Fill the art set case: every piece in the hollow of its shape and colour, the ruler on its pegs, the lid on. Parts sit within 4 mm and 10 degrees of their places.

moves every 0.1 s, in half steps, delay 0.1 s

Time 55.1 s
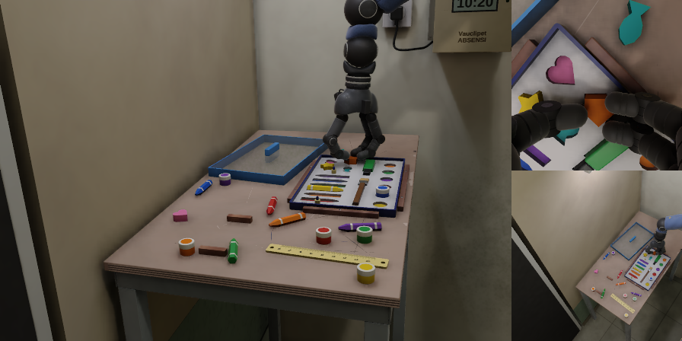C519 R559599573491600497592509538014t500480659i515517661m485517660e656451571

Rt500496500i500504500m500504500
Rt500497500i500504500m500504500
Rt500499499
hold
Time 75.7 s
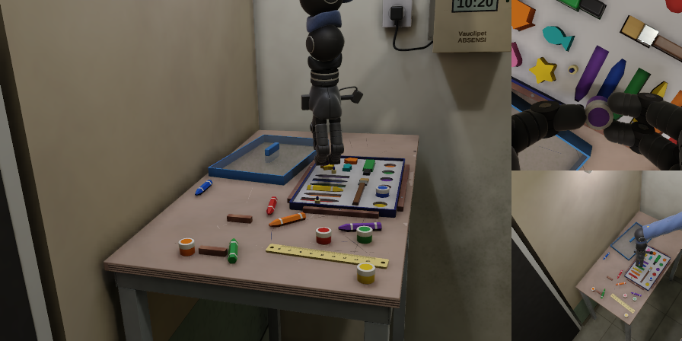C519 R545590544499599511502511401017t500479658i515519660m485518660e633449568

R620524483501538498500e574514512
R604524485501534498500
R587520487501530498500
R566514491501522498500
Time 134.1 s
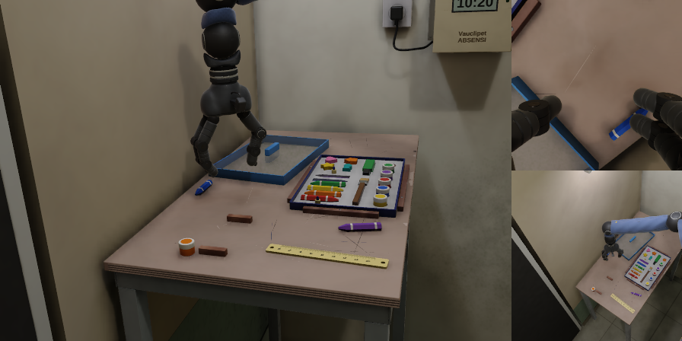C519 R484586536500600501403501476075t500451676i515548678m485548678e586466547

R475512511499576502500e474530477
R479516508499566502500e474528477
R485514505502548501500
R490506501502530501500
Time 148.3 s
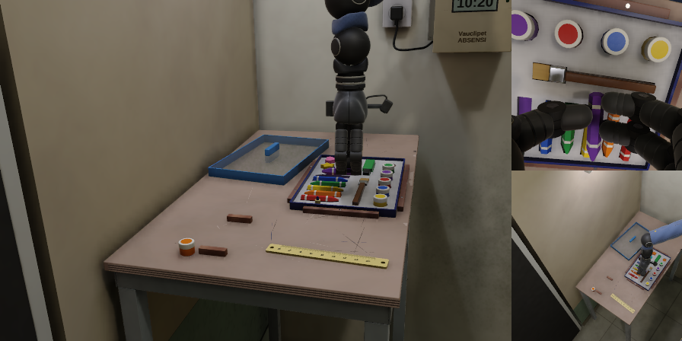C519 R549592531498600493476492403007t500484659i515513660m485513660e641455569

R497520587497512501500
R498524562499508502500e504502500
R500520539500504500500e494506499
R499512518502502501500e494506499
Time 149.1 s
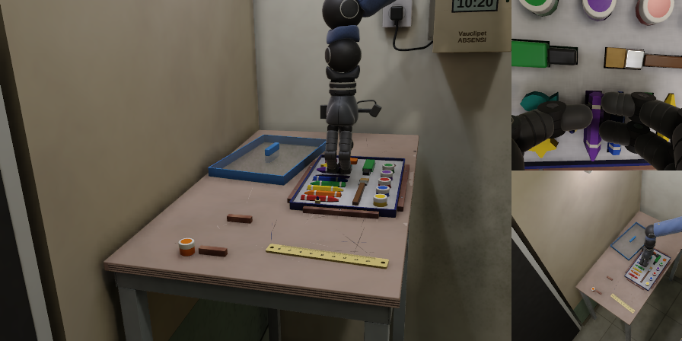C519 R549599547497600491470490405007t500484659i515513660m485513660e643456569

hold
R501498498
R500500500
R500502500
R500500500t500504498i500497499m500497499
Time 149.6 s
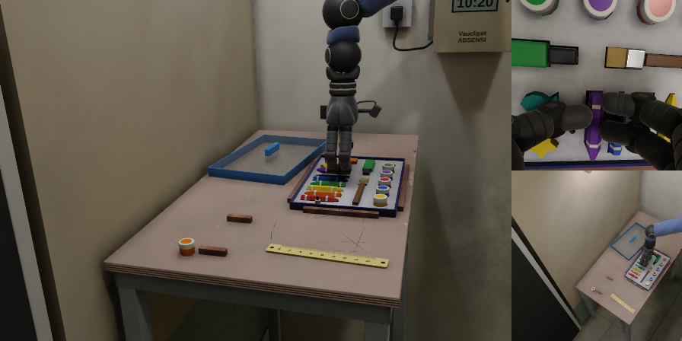C519 R549599548497600491470491405007t500484659i515513660m485513660e643457569

R500500500t500501499i500499499m500499499
R499502497t500499500i500501500m500501500
Rt500498500i500502500m500502500
Rt500497500i500504500m500504500
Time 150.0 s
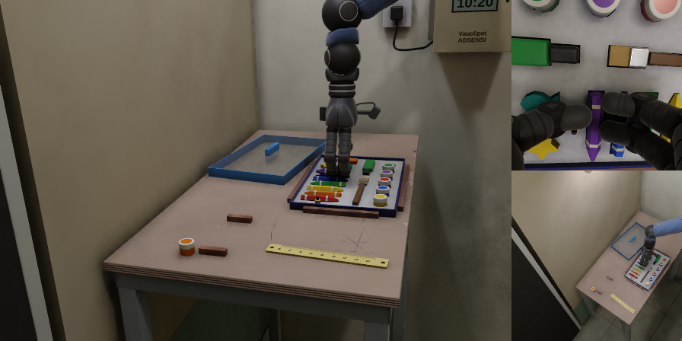C519 R548600548497600491470491405008t500484659i515514660m485514660e643457569

Rt500497500i500503500m500503500
hold
hold
R501490498t500499500
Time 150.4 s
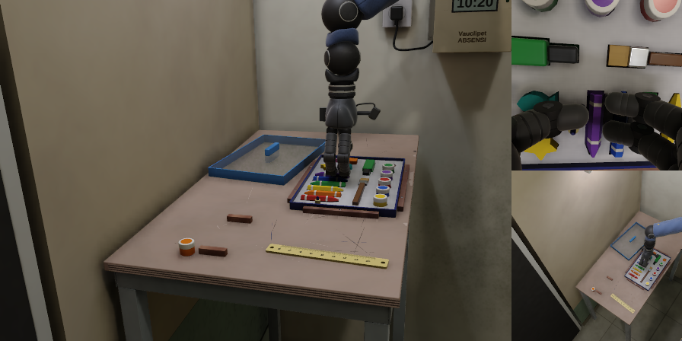C519 R548600548497600491470491405014t500481659i515517660m485517660e643457569

R500480496t500495500i500504500m500504500
R499470483t500491500i500509500m500509500
R494462466i500509500m500509500
R488462442503502499500t500496500m500506500
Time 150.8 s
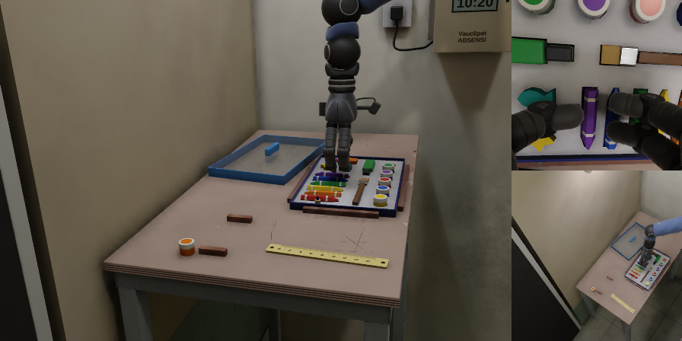C519 R547595545496600491470491405028t500473659i515524660m485524660e644455569

R484468418e465494496
R476480400503502499500
R472492388504502498500
R473498381504502498500
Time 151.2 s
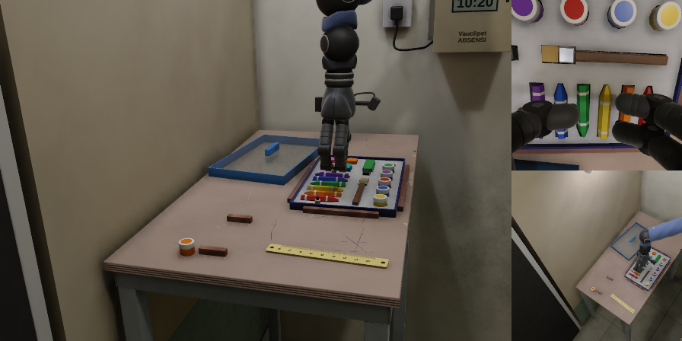C519 R542591524497600494468493406032t500472659i515527660m485527660e633456567

R475498382e420512478
R475496382501502498500
R473496381504504498500
R474498380
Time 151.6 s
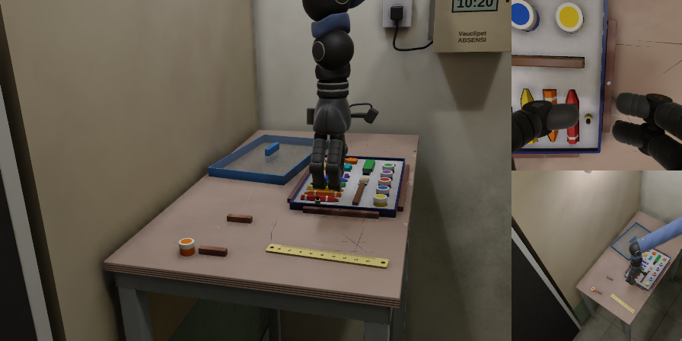C519 R536591498498600497466496406032t500472659i515527660m485527660e613459561

R473498381503502499500e406518458
R475506382503502499500e401518451
R474514384503502499500e403526444
R478518396503502499500e414530444
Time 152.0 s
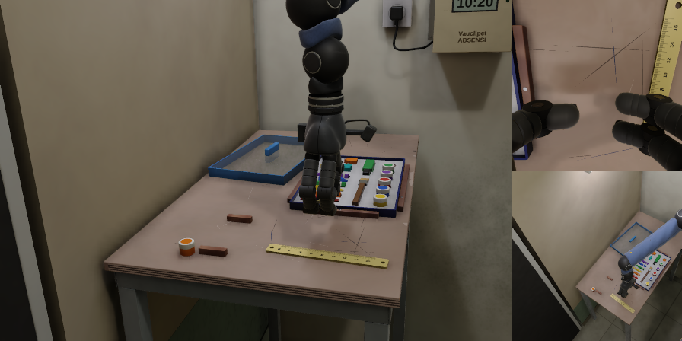C519 R530593472499600499464499407032t500472659i515527660m485527660e591464550

R481518412501502498500e429528448
R487514436
R492508458500500500500
R499502478
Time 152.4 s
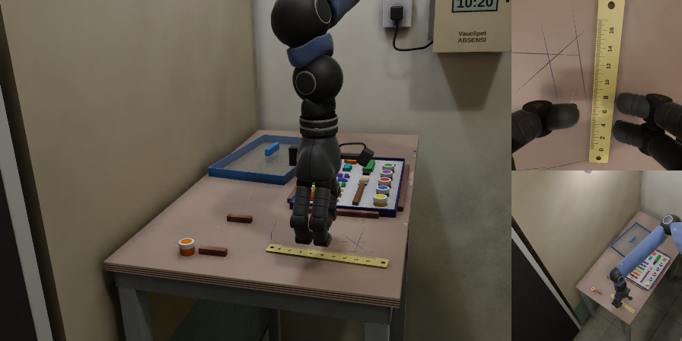C519 R526597457500600500463500407032t500472659i515527660m485527660e579468541

hold
R501498498
hold
hold
hold
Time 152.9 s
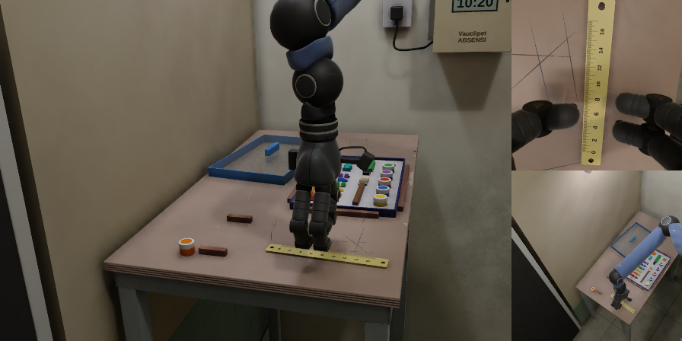C519 R526597456500600500463500407032t500472659i515527660m485527660e578469541

R501504498
R501512498
R501514498
R500512500
R501514498
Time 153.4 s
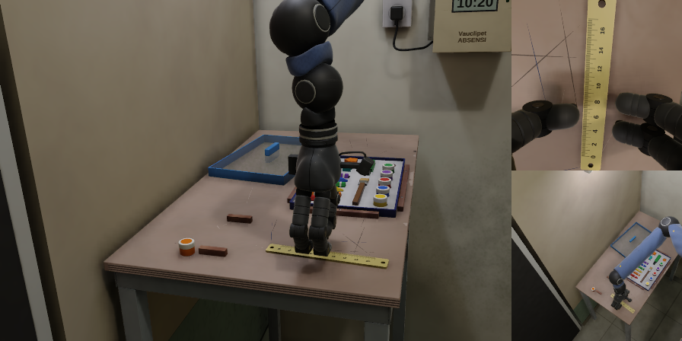C519 R526600457500600500463500407032t500472659i515527660m485527660e578471540

R502516497502500501500
R502516497
R502512497t500506500i500496500m500496500
R501506498i500495500m500495500
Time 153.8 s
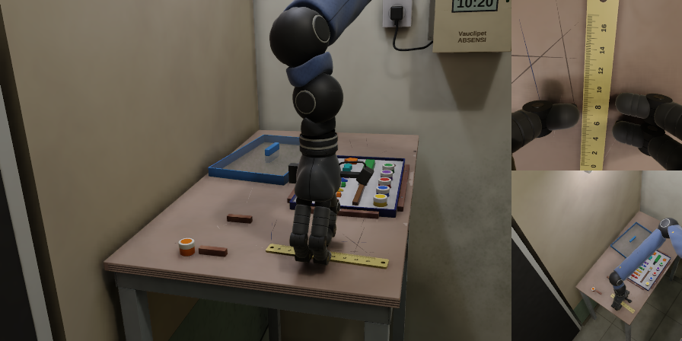C519 R526604457500600500463500407032t500472659i515527660m485527660e578473539

Rt500505500i500495500m500495500
R501498498t500503500i500495500m500495500
Ri500495500m500495500
Rt500499500i500495500m500498500
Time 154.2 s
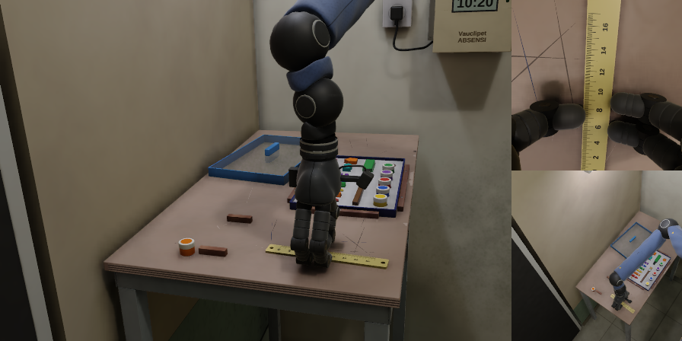C519 R526604457500600500463500407020t500478659i515521660m485521660e578473539

Rt500500499i500499499m500499499
R502498501t500502498i500499499m500499499
R504492512500492500500i500500499m500499499
R507484527500480500500t500504498i500498499m500497499e520478521
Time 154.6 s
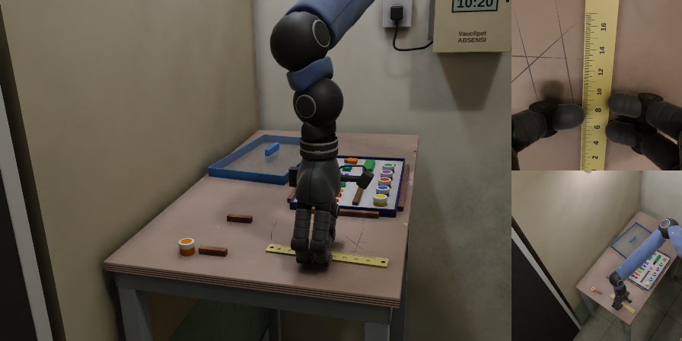C519 R526604458500600500466500406019t500477658i515519660m485520660e579473540

R510474550500466500500i500497499e533468531
R513464568500454500500m500496499e549458543
R518456587498442499500t500505498i500496499e566448553
R517454601498434499500m500495498e575448554
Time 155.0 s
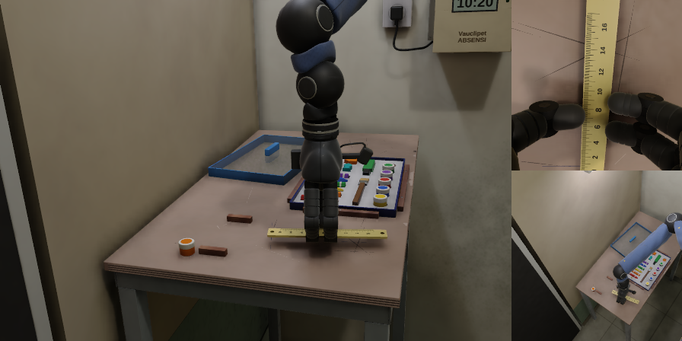C519 R529597473500600500500500400019t500478659i515519660m485519660e589463549

R519466605500432500500i500496498e575458547
R519482605500430500500e568464538
R517492604501430498500e566472535
R517496604501430498500e565478532
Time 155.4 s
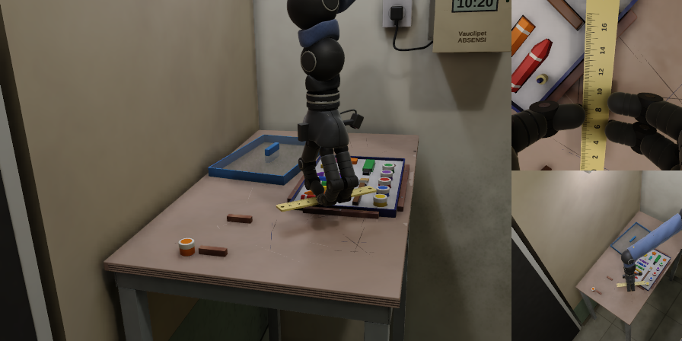C519 R532593494500600499545499411019t500477659i515519660m485519660e601456557

R519498605500430500500e565482527
R518498602502432501500e558480523
R517502592502438501500
R513510575500448500500
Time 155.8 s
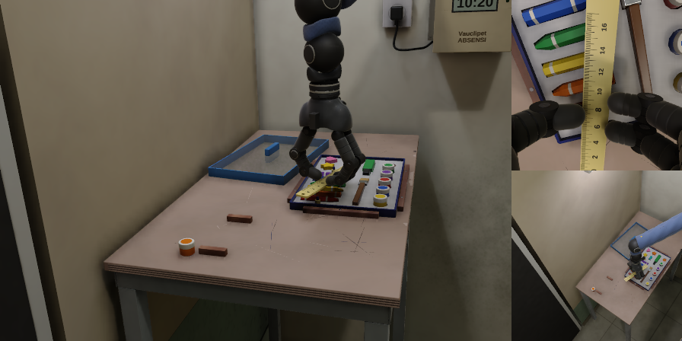C519 R537593520500600499587500450019t500477659i515519660m485519660e618450564

R509510555502462501500
R507506535502476501500
R502502515502488501500
hold
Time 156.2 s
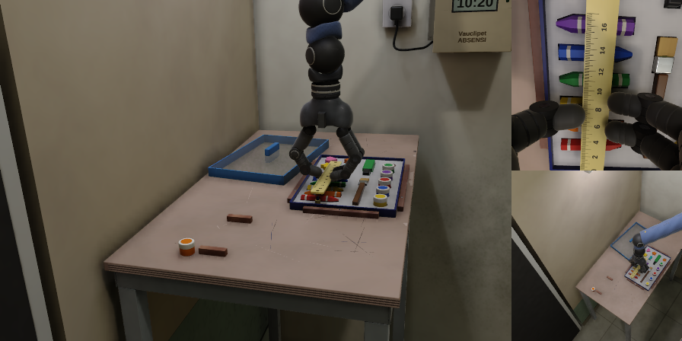C519 R538595530500600500595500469019t500477659i515519660m485519660e622450565

R502496497
hold
hold
R501500498
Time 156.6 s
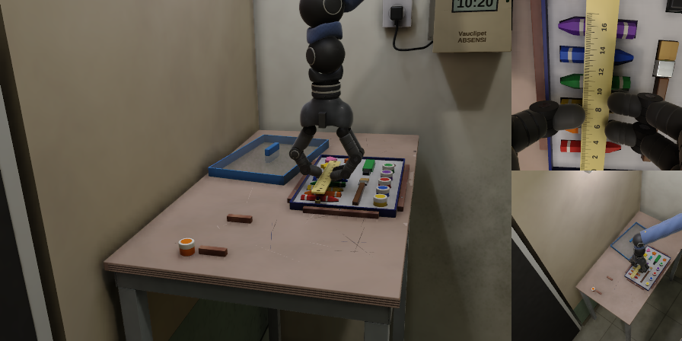C519 R538595530500600500595500469019t500477659i515519660m485519660e622450565

R501504498
R499504497499500497500
R499504497
R501506498
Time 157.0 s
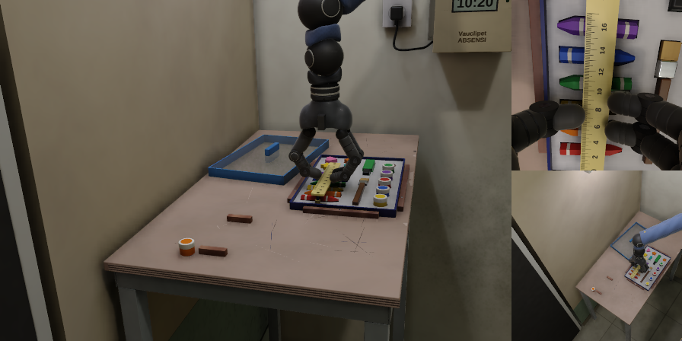C519 R538597530501600500595499469019t500477659i515519660m485519660e620451565

R503508499
R501506498
R502504497t500504498i500497499m500496498
R502502497t500501500i500499500m500499500
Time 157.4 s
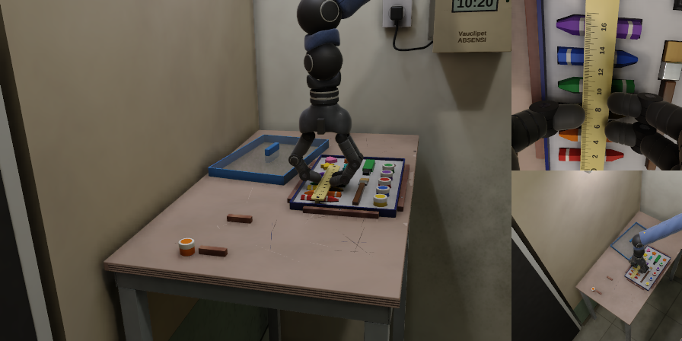C519 R538599530501600500595499469019t500477659i515519660m485519660e620452564

Rt500499500i500501500m500501500
R501498498t500498500i500503500m500503500
Rt500496500i500504500m500504500
Rt500498500i500504500m500504500
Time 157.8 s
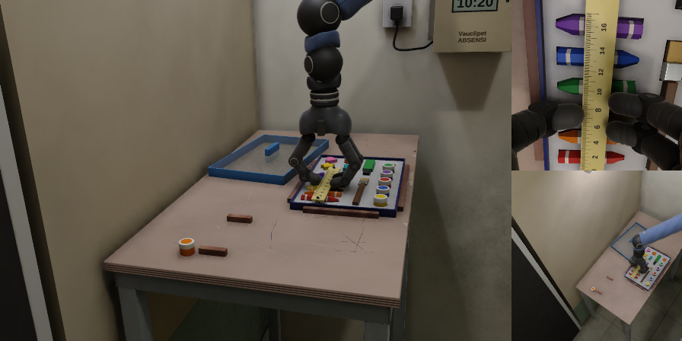C519 R538600530501600500595499469023t500475659i515521660m485521660e620452564

hold
hold
R502488497
R499480495t500499500i500502500m500502500
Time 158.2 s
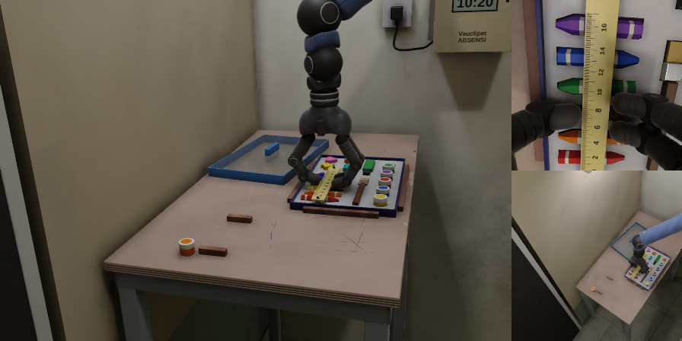C519 R538599530501600500595499469027t500474659i515524660m485524660e620452564

R489470487500506500500
R478464475502516501500e478486494
R457464458502528501500
R441470444500538500500
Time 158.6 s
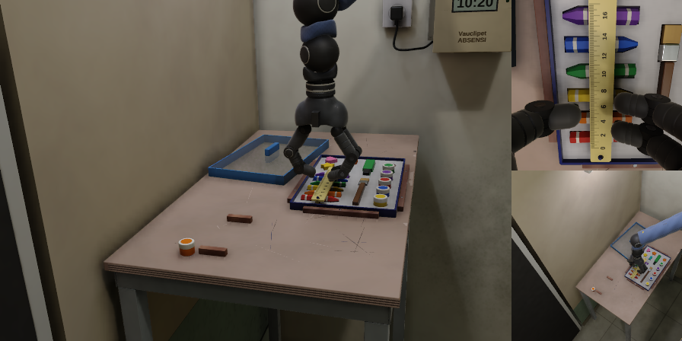C519 R532592525500600500591500458029t500474659i515525660m485525660e616449563

R428484429501546498500
R419494421501554498500
R412498417502556501500e407522454
R413498415502556501500e405520448
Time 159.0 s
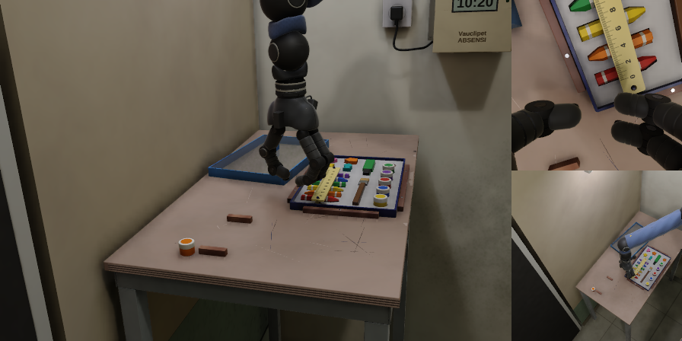C519 R514591508501600500567499426029t500474659i515526660m485526660e597453555

R414496414502558501500
R416496415501558503500
R414496418501556503500
R412498417500556500500e419526433
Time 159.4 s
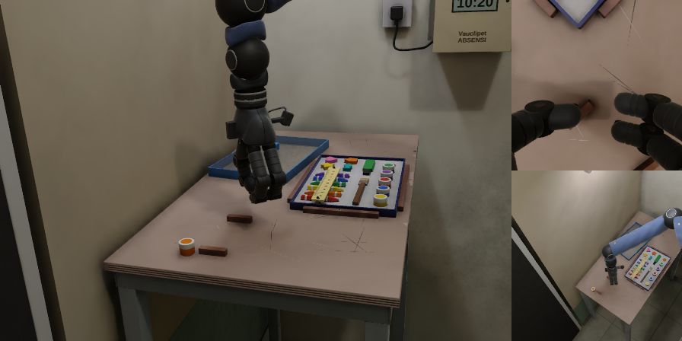C519 R495591490500600500529500404029t500474659i515526660m485526660e577458542

R413500415500556500500e415530424
R413502415502556501500e426530425
R426512425502550501500
R439516438501542503500
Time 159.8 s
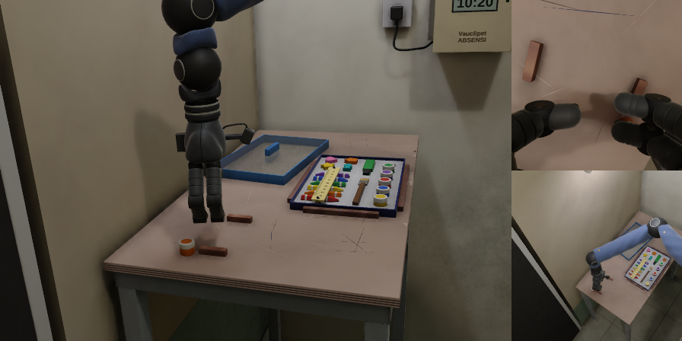C519 R476593472501600500488500401029t500474659i515526660m485526660e560465525

R455512454501530503500
R474510470501520503500
R486502485501510503500
hold
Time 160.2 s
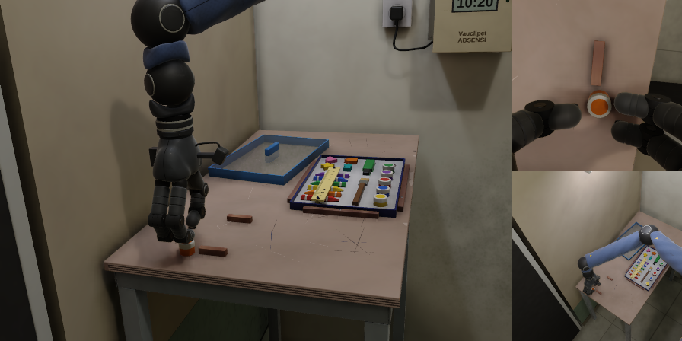C519 R469595465500600500471500404029t500474659i515526660m485526660e554469518

hold
hold
R502504497
R504512498
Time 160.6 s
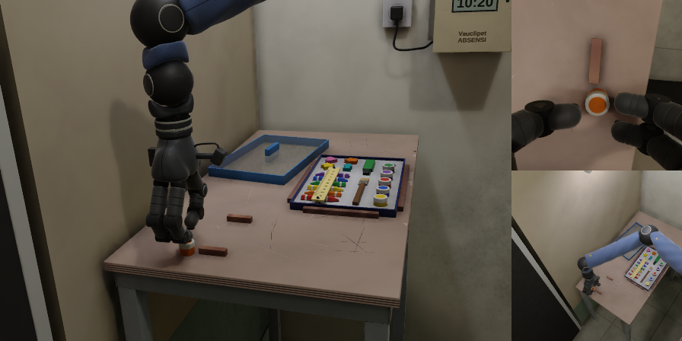C519 R468596465500600500471500404029t500474659i515526660m485526660e554469518

R503518499
R501518498
R502518497
R502514497t500505500i500495500m500495500
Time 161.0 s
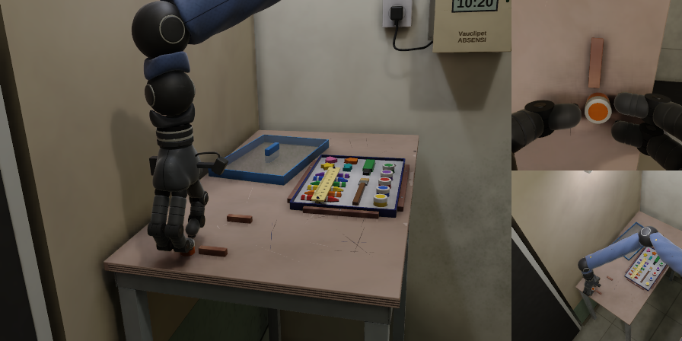C519 R469600465500600500471500404029t500474659i515526660m485526660e554472517

R502506497t500506500
R502500497i500495500m500495500
Rt500503500i500495500m500494500
R501498498t500497500i500495500
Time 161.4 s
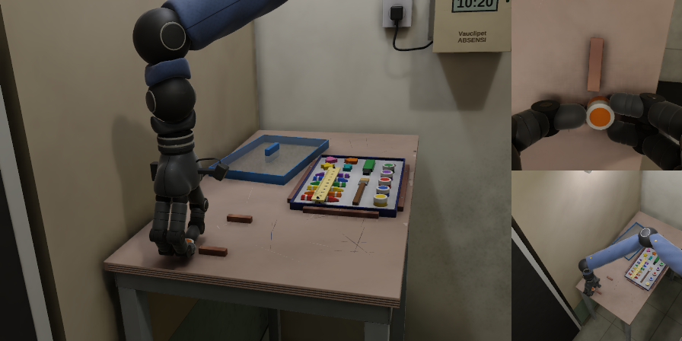C519 R469602465500600500471500404019t500479659i515520661m485520661e554473516

Rt500499499i500499499m500499499
Rt500502497i500499498m500499498
Rt500505497i500499498m500499498
hold
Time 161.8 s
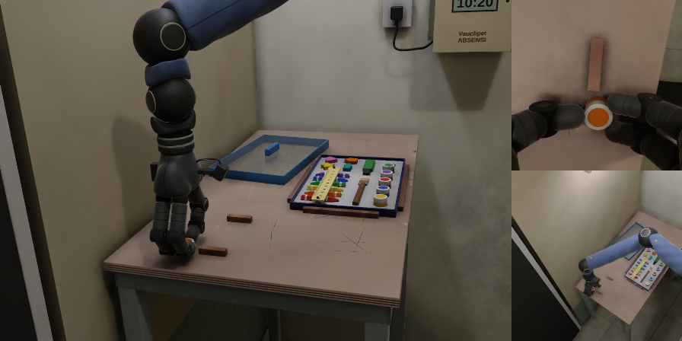C519 R469602465500600500471500404018t500478657i515519659m485519660e554473516

R502492497t500504499i500497499m500497499
R502486497
R501478498m500496499
R501470498i500496499e496482500
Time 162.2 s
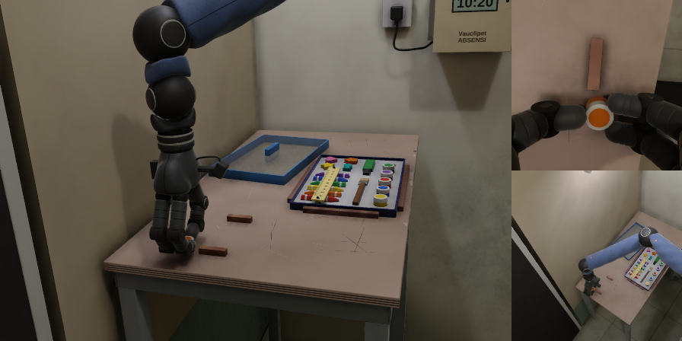C519 R469600465500600500471500404017t500479658i515519660m485519660e555472517

R508460502500498500500t500504499
R520452514500492500500
R536460529500486500500
R552474545500480500500
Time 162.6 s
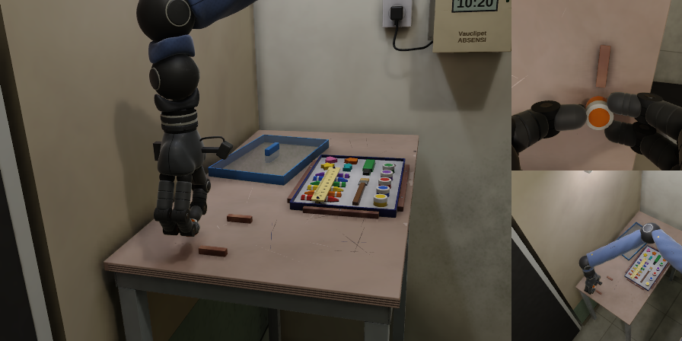C519 R473591469499600500477500403017t500479658i515519660m485519660e558465523

R572490559501474498500
R586496570501468498500
R592498576498464499500e576480571
R591496578498464499500
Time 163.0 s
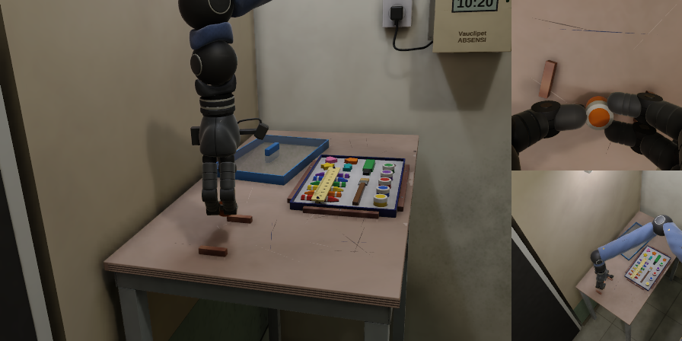C519 R490590484499600500501500400017t500479658i515519660m485519660e574461539

R591496578501464498500
R592498576501464498500
R592498576498464499500e592484557
R592496576498464499500e592480553
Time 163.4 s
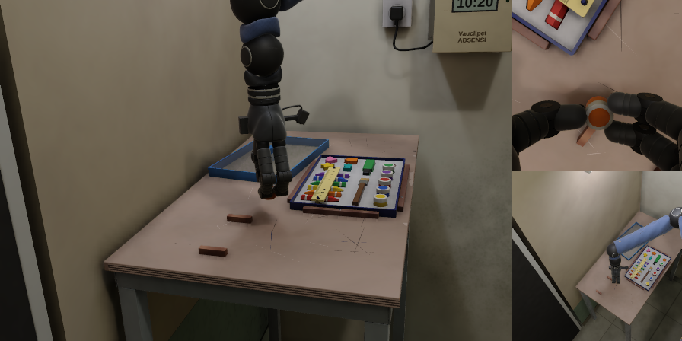C519 R511590502499600500529500404017t500479658i515519660m485519660e594457553

R592496576501464498500e591480547
R592498576501464498500
R589496577500466500500
R591496578498464499500
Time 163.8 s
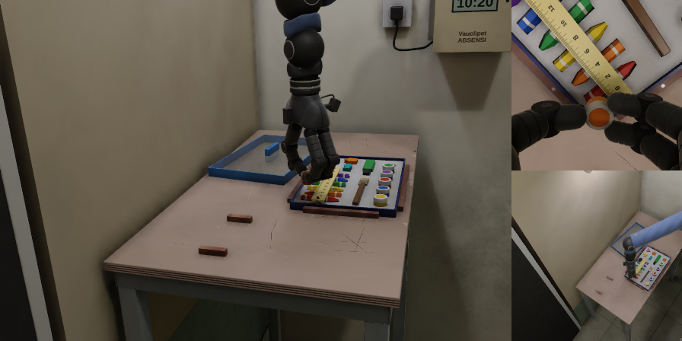C519 R531590520499600500554500416017t500479658i515519660m485519660e617453563

R594498577499464497500
R592498576501464498500e601486526
R590496575500464500500e602482521
R592496576500464500500
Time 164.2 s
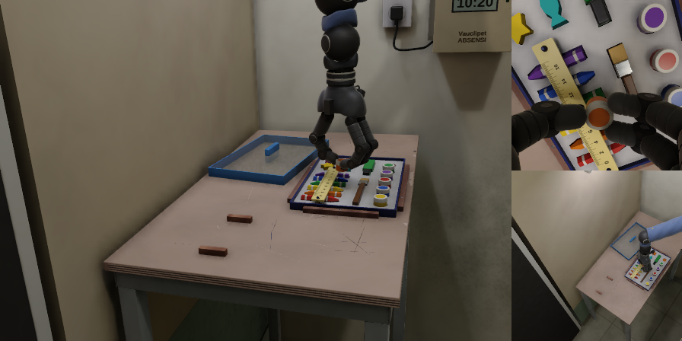C519 R551590538500600500575500434017t500479658i515519660m485519660e640450569

R592496576500464500500
R592496576501466498500
R585504572501468498500
R574518563500470500500
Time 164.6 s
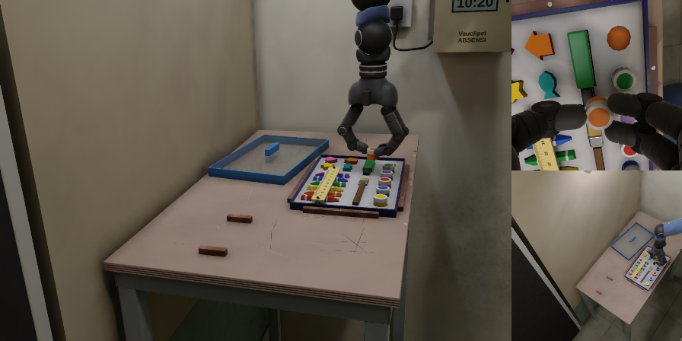C519 R571591555500600500590500456017t500479658i515519660m485519660e663449571

R557526548500476500500
R541524534500484500500
R525516517502490501500t500503499i500496498m500495498
R511510504
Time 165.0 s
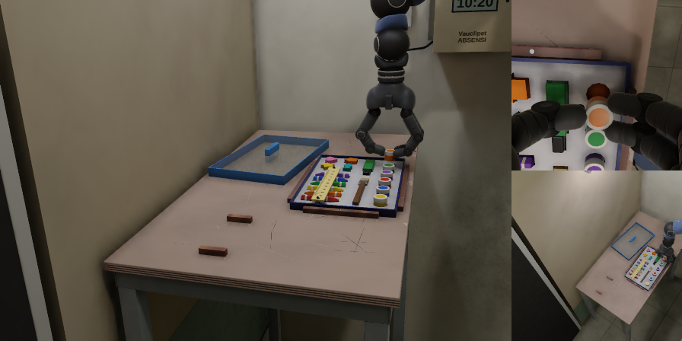C519 R581596564500600499595500469017t500479658i515519660m485519660e671450571

R504504498
hold
hold
R500500500501500498500
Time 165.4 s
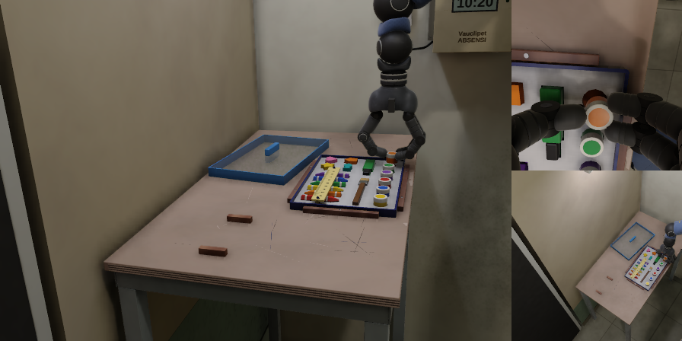C519 R581597564500600500595500469017t500479658i515519660m485519660e672450571

R499502502499500497500
R498504503e483496501
R499504502498500499500
R498502499
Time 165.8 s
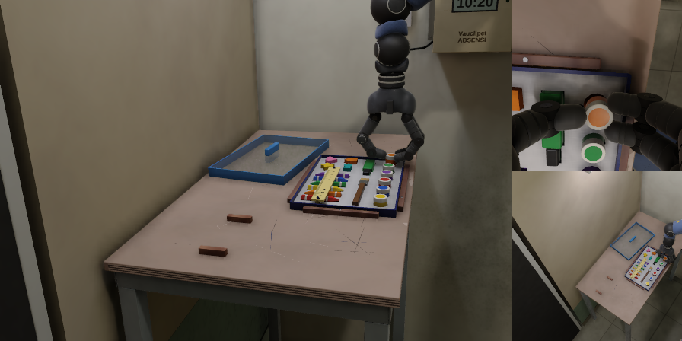C519 R581599565501600499595498470017t500479658i515519660m485519660e669450571

R499502497
R499502497
R501502498t500503499m500496498
R501500498t500501500i500499500m500499500
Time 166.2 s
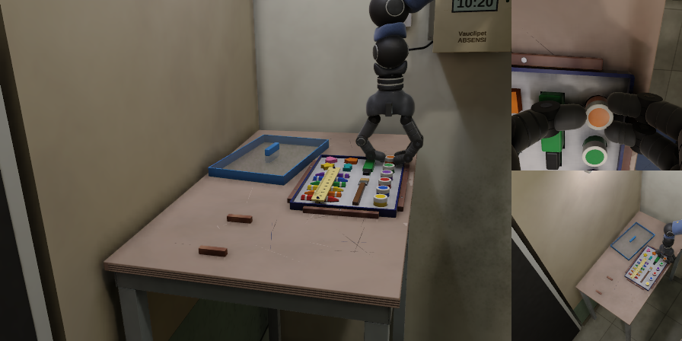C519 R581600565501600499595498470017t500479658i515519660m485519660e668450571

Rt500499500i500501500m500501500
R502498497t500498500i500502500m500502500
Rt500497500i500504500m500504500
hold
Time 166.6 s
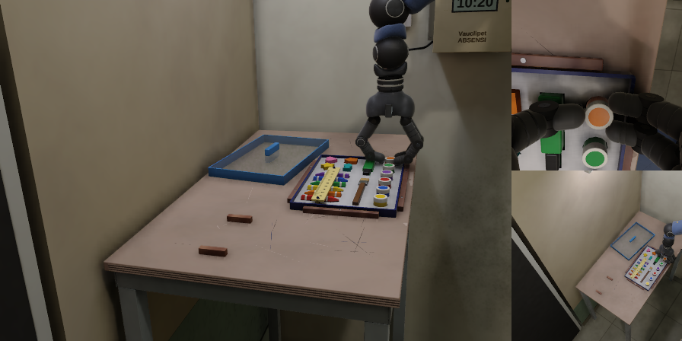C519 R581601565501600499595498470022t500477659i515521660m485521660e668450571

hold
R501488498
R501480498t500501500i500499500m500499500
R501470498
